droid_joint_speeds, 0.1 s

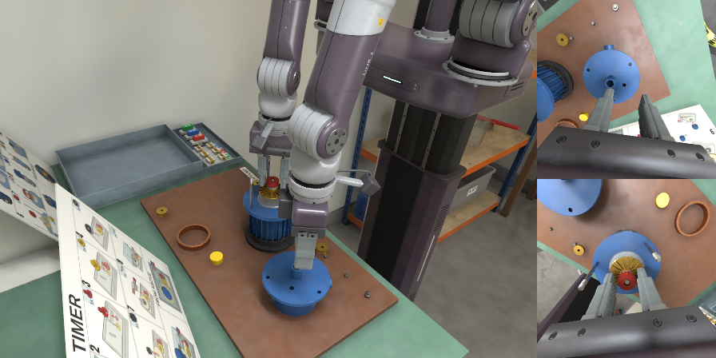R joints -31 41 33 89 -1 18 166, 388 7 174, 0 -1 -100, 72 -69 1, 34. L joints 3 54 10 98 0 18 -41, 466 208 178, 0 0 -100, 62 78 0, 40. Torso joints 932. Base. Camera 784 547 639, -48 -67 -57, -83 56 3

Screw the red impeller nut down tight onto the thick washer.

[0.00, -0.01, 0.00, 0.02, -0.03, -0.02, -1.90, 0.64, 0.00, 0.00, 0.00, 0.00, 0.00, 0.00, 0.00, 0.58, 0.001, 0.000, 0.000, 0.00]
